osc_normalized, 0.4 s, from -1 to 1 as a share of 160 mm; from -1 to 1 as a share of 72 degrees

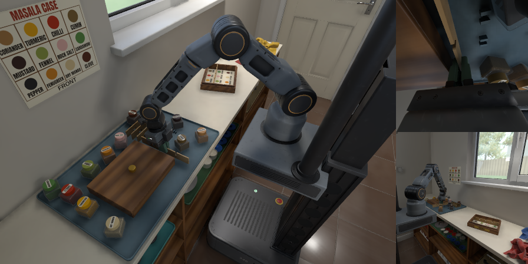R 441 261 40, -18 1 -98, -2 -100 0, 3. Base. Camera 46 734 703, 33 -64 -69, -88 -48 2

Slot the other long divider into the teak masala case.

[0.002, -0.122, 0.322, 0.000, -0.001, -0.028, 0.99, 0.000, 0.000, 0.000]
